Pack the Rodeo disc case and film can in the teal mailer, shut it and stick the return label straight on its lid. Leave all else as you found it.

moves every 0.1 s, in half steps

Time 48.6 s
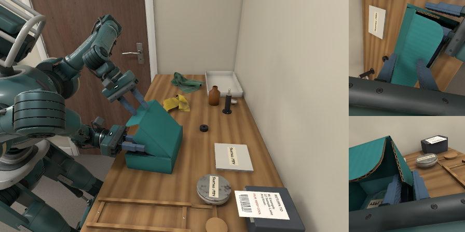C530 R471607391599511486486504401024e429550345 L467586414556582496418557506040e427530490

R496500500
R475506502500504504500
R453512503500510511500e507502525
R447516488500518515500e506504524
R456514469501524517500
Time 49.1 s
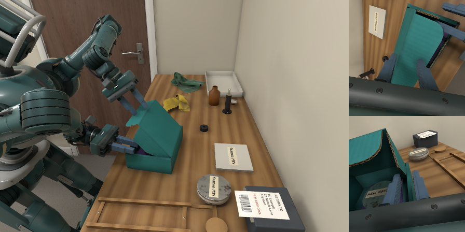C530 R461610390595519477476502403024e430551348 L467586414557582496418557506040e427530490

R485514444504520520500
R518510425508514525500
R542506419510504528500
R555502426511494530526e421472377
R558500447513488529500e423478400
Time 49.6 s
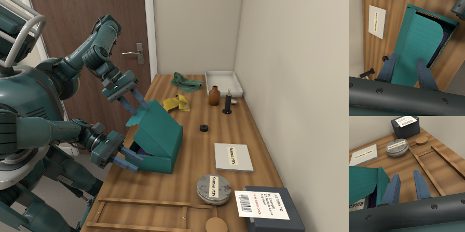C530 R469611370586544475470503405032e418547324 L467586414557582496418557506040e427530490

R554500468517488530500e437490429
R548500490520488531500e457502451
R544496505521486528500e474518463
R542496512521488528500e486516478
R541496515521488528500
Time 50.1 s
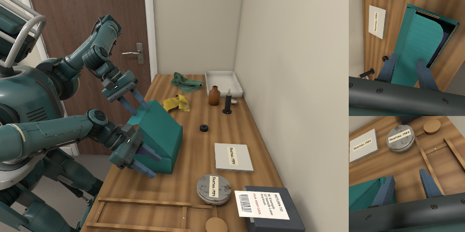C530 R482611370572569494479514403050e407549311 L466586414557582496418557506040e427530490

R540494518521488528500
R538496518521488528500
R536496519521488528500
R535496522521488528500
R531498528519488529500
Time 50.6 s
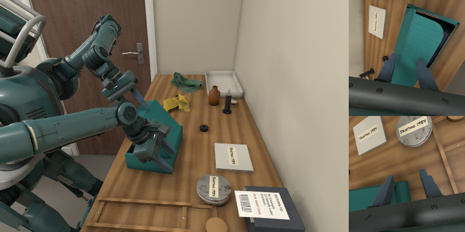C530 R493609375551585517484528405050e411550313 L466586414557582496418557506040e427530490

R526500537517486530500
R521504550515484530500
R514510559515484530500
R509514568513484531500
R505516574511482530500
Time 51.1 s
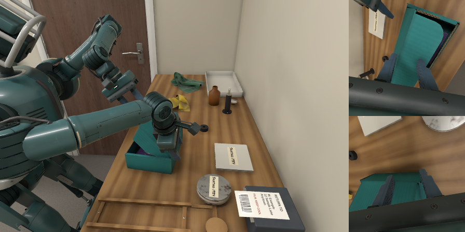C530 R498611391520592534488537408050e423557326 L466586414557582496418557506040e427530490

R503520579511482530500
R503530579510484528500
R503550573508490518500
R499564559504496509500
R488552538
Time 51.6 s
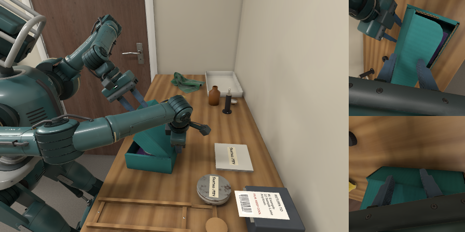C530 R499620410501590543490543410051e434568346 L466586414557582496418557506040e427530490

R475546522
R475546508
R481546502
R486546497489494505500
hold
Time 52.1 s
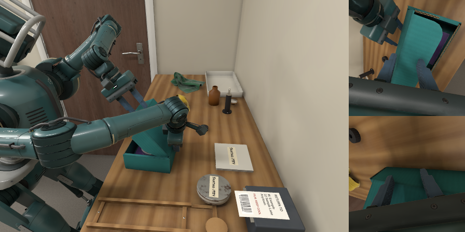C530 R497620412503589546490546412052e433568344 L466586414557582496418557506040e427530490

R487540499
R491520499
R496500500487496506500
R506494493490504502500
R514496487494512501500
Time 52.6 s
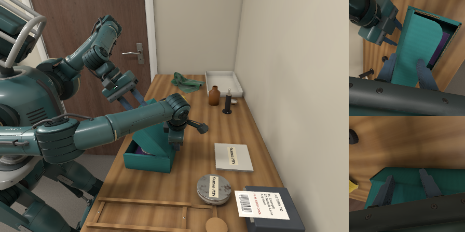C530 R497620411501590543487542410050e434567347 L466586414556583496418556506040e427530490

R512512486496512500500
R502532495
R493530499
R487516501
R487506501
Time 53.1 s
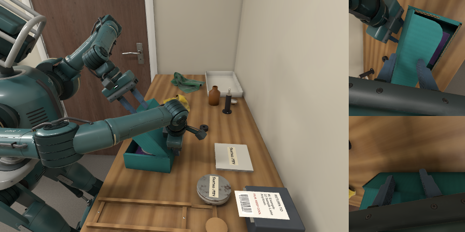C530 R497625410503591541483541410050e433568345 L466586414556582496418557506040e427530490

R490502502e498490494
hold
hold
hold
L496512510499510498500
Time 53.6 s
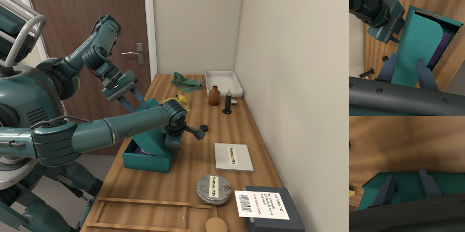C530 R496625410504591541483541410050e433567344 L466586414557582495418557507040e427530490

L491522519501518497500
L489534520502514499500e499508529
L488542514500508500500e503508516
L491546508e507512506
R498502501 L495550504
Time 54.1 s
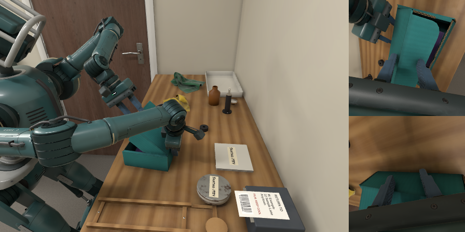C530 R496625410503591541483541410050e433567344 L463596417556582490419557514040e428532496

L499550503
L503550503
L505548502
L504548500
L498544501500500500497
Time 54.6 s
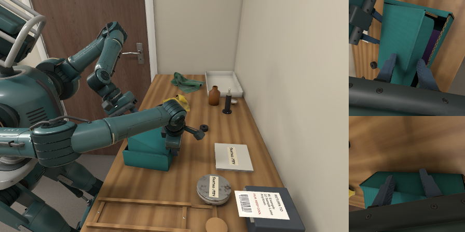C530 R496625410504591541483541411050e433567344 L463607418557582490420558514041e431537494

L492536501500500500496
L480520504
R499498498 L467508505
R504480485495496498500 L466512506e496492495
R510462472489492494500 L472526505500500500518
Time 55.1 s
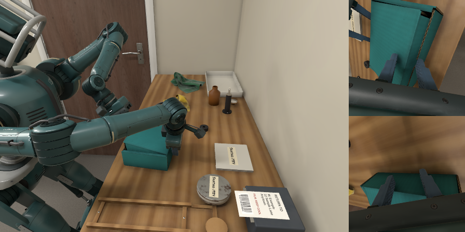C530 R496622408503592539485539409050e433566344 L456612419557581490420558514038e432537493

R508446468485486489500 L480538504
R503438466481478486508 L490544502
R504444464480476484500 L498538501
R509460459480476484500 L502530499
R516478456480474484500 L502516499
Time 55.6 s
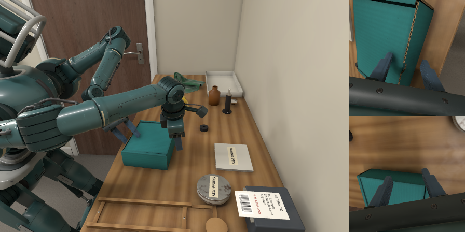C530 R498608398510597523509522403058e430557343 L454621419558581490420559514056e435541490

R522488456480474484500 L500504500
R525496452480476484500 L500484500
R525496452480476484500 L503460501500500504500
R523494453480476484500 L508434503494502507500e473472540
R523496453480476483500 L513428505489504511495
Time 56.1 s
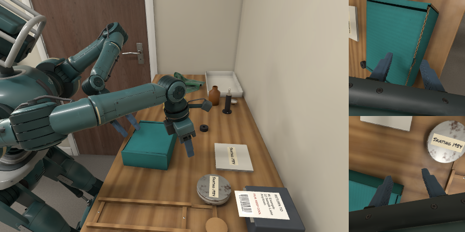C530 R505607385521597509534501406058e429554341 L455611420554583487418556514055e432538495

R523498453480476483500 L520448511483506516500
R526496454480476484500 L525472513478508520495
R526494454480476484500 L529484516476510521500
R526494454480474484500 L530486515476510521495
R524496455480474484500 L528486514477508523500
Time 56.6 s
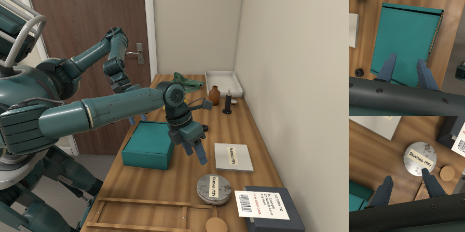C530 R512606372535594497554477419058e427553337 L462604424536587466409541511041e428545514

R525496457480476483500 L528486514475508524495
R525496457480476483500 L529486516475510522500
R523498457480476484500 L529486518476510521495
R522500460480476484500 L529484516476510521500
R521502463480476484500 L529482516476508521495
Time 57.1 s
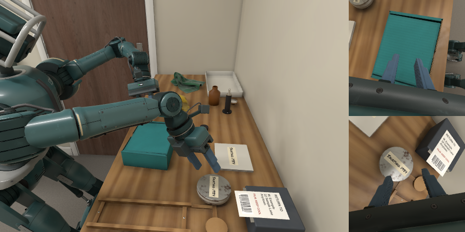C530 R518605361551585490566454440058e424553331 L470599428513582444403523511027e426557524

R522502465482476484500e489498479 L527484517477508523500
R520502465482476484500 L527484517477510523495
R519500464480476484500 L529482516476510521500
R520500465480474484500 L527482517476508521495
R522502465480474484500 L521486513481506517500
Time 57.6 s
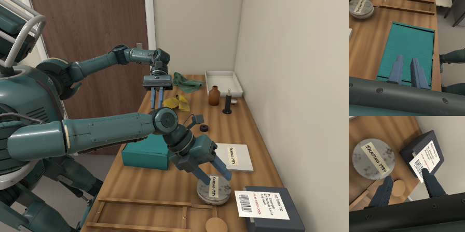C530 R524605351566574489568435467058e421554324 L478595433492568427401506516016e428567525

R521502467480476483500 L515492509487504510495
R521502467480476483500 L506496504493504505500
R519502468482476484500 L501498502498502501497
R515500474486482488500 L500500500500500500500
R509500481490488491500 L500500500500498500497
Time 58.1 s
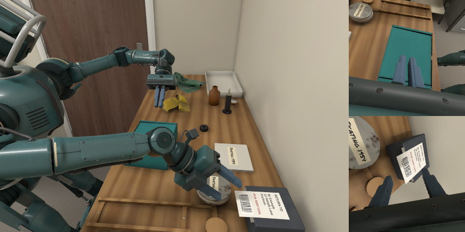C530 R529605343577563493562422493058e418557318 L479594434488564424402503518002e429569525

R505500491494494496500
hold
hold
R522508499502500499500
R542516497501498497500
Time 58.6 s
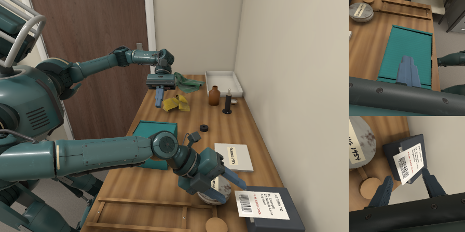C530 R532607342578562493561421495058e419558319 L479594434489564424402503517000e429569525

R542524497502498499500
R532522497
R517512499
R506504499
hold
R498500501500500500460
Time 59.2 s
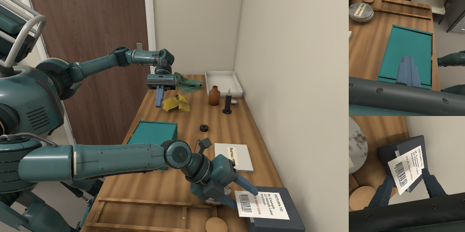C530 R538610341579561494561421495058e424563324 L479594434489564424402503517000e429569525

R498500501500500500460
R499500498500500500460
R499500498500500500460
R500500500500500500460
hold
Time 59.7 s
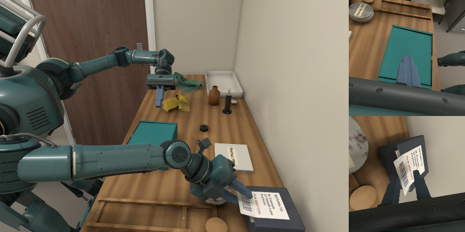C530 R538611341579561494561421495022e423563323 L479594434489564424402503517000e429569525

hold
hold
hold
hold
R500498500
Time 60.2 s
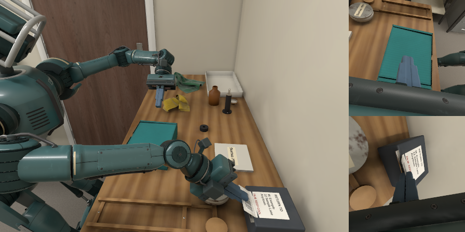C530 R538610341579561494561421495000e423563323 L479594434489564424402503517000e429569525

R498484501
R494466501
R487458501
R485454500
R477450501e479464487
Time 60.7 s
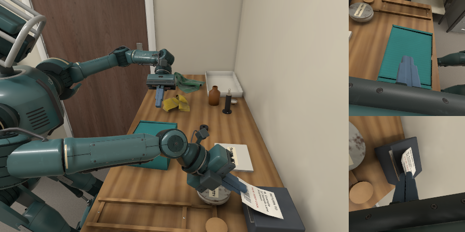C530 R536602342579561494561421495000e421559322 L479594434489564424402503517000e429569525

R468446503e473460483
R471454504e478472483
R478470501
R489486500
hold
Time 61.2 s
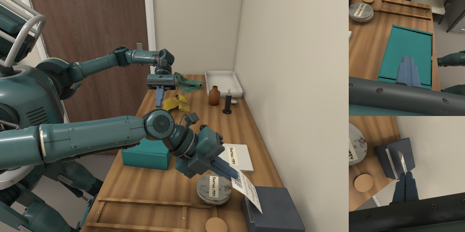C530 R529592342579561494561421495000e416552318 L479594434489564424402503517000e429569525

hold
hold
R484502520
R470502541500502500500
R455498558
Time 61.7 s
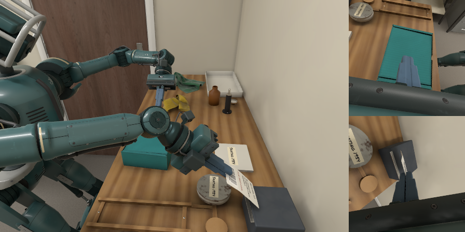C530 R526592346579561494561421494000e415551318 L479594434489564424402503517000e429569525

R446498571500504500500
R440500578
R439502581498502501500
R440500578498502501500e501474522
R440500578500504500500e503472527
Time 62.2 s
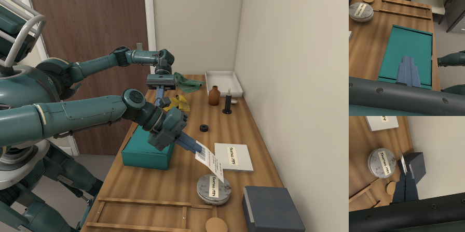C530 R510592367578561491561421494000e413544320 L479594434489564424402503517000e429569525

R441500580e507476532
R441500580500502500500e511478537
R440502578e512478543
R440502578500502500500e514476548 Le499492498
R441502580500504500500
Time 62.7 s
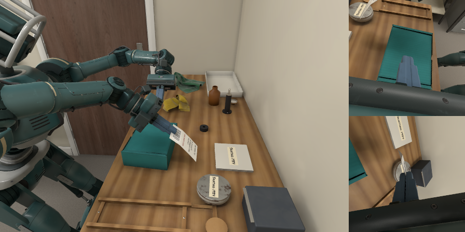C530 R493592389579561490560421492000e416537331 L479594434489564424402503517000e429569525

R441502580
R441500580501502502500
R440500578
R441500575500502500500
R446500571500504500500e503482573
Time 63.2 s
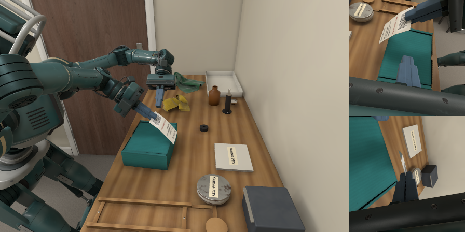C530 R476592411578561488561421490000e420533348 L479594434489564424402503517000e429568525

R460500554
R474502535
R487500516
hold
hold
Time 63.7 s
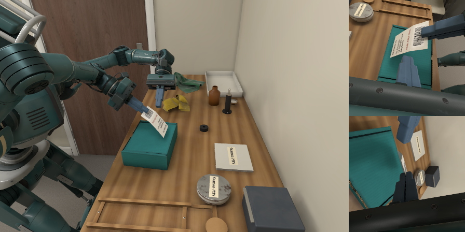C530 R470592420578561486561421489000e420531357 L479594434489564424402503517000e429568525

hold
R500512496
R499522494
R500524496
R500522500
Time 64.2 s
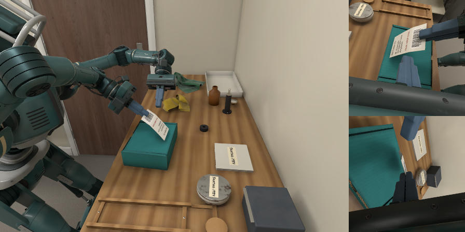C530 R470596419578561487561421489000e421532357 L479594434489564424402503517000e429568525

R496520502
R492518501
R484520503
R477526503 L498502496
R477532503 L496512485
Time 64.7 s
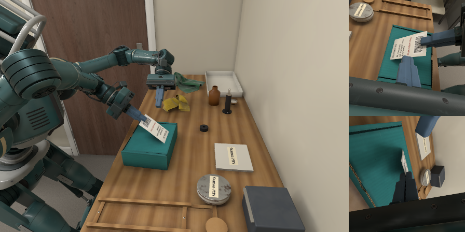C530 R466602419578562487561421490000e422534359 L479594434489564424402503517000e429568525

R482534503 L489524470
R486534504 L484536452501500502500
R488534503 L481544445
R494530501 L482548447
R497522499500500500513 L486550456
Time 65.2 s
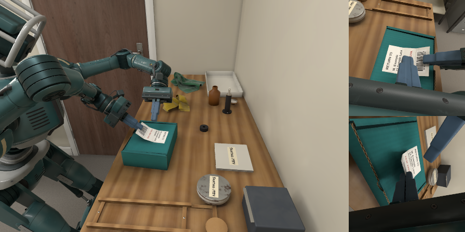C530 R463611420578562487561421489000e425538363 L475604422488564424402502517000e432572520

R498512501 L490550472
L496548486
L498538494
L499526498
L499514498
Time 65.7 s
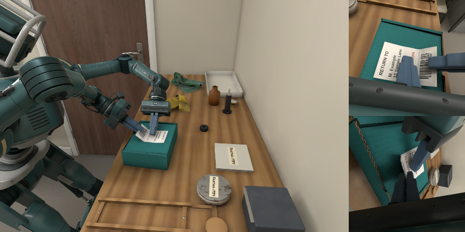C530 R462612420578562487561421490008e426539363 L473615417489564424402503517000e434577519

hold
L501508502503502501500
L501508502
hold
hold
